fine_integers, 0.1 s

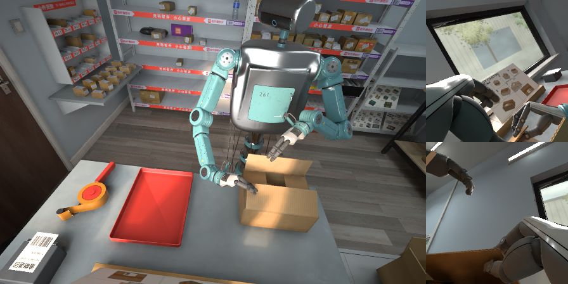R 539 -93 161, 38 90 -22, 53 -2 85, 0, tips 17 38 124, 21 50 126, 7 51 125. L 445 -32 276, 30 -50 -82, -75 40 -52, 80, tips 15 1 125, 21 -94 126, 4 -95 125. Base. Camera 1002 -263 797, -75 -1 -66, -7 100 6
53899,-9252,16129,-10535,-21486,-19154,0,1663,3803,12427,2079,5019,12560,731,5084,12515,44470,-3241,27569,-14209,26057,-9464,8030,1496,93,12460,2077,-9411,12553,389,-9463,12516,0,0,0

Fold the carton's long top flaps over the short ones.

53938,-9225,15317,-10512,-21586,-19141,0,1934,6312,11324,1932,3163,11672,479,3802,11767,44104,-4039,28225,-15851,24547,-10502,8026,1505,111,12479,2080,-9416,12550,385,-9389,12559,2,8,3
